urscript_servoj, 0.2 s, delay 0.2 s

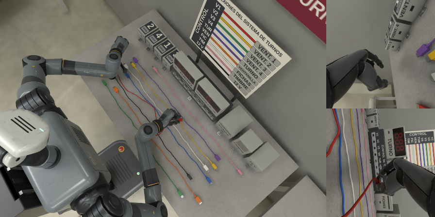R joints 16 32 -63 109 -36 -70 36, 521 -70 903, 54 -47 -70, 79 56 23, 0, tips 13 36 122, 24 58 125, 6 45 63, -14 43 56. L joints 4 65 -35 108 -13 -78 58, 523 479 931, 2 71 -71, -94 -23 -25, 23, tips 17 -19 123, 26 -73 125, 6 -44 75, -13 -41 67. Torso joints 714. Base. Camera 289 -247 1982, 18 24 -95, 80 -60 0
servoj([0.2857, 0.5550, -1.0924, 1.9079, -0.6307, -1.2297, 0.6237]) # right
rq_move(255) # right
set_thumb([0.013, 0.036, 0.122]) # right
set_index([0.024, 0.058, 0.125]) # right
set_middle([0.006, 0.045, 0.063]) # right
set_ring([-0.014, 0.043, 0.056]) # right
servoj([0.0713, 1.1402, -0.6167, 1.8909, -0.2232, -1.3580, 1.0177]) # left
rq_move(194) # left
set_thumb([0.017, -0.019, 0.123]) # left
set_index([0.026, -0.073, 0.125]) # left
set_middle([0.006, -0.044, 0.075]) # left
set_ring([-0.013, -0.041, 0.067]) # left
set_torso([0.714])
set_base([0.000, 0.000, 0.0000])

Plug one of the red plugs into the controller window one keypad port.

servoj([0.4835, 0.4359, -1.1718, 1.7215, -0.4928, -0.9651, 0.5253]) # right
set_thumb([0.020, 0.057, 0.113]) # right
set_index([0.023, 0.035, 0.114]) # right
set_ring([-0.013, 0.042, 0.056]) # right
rq_move(195) # left
set_thumb([0.017, -0.018, 0.123]) # left
set_ring([-0.013, -0.041, 0.066]) # left
set_base([0.000, 0.000, 0.0002])
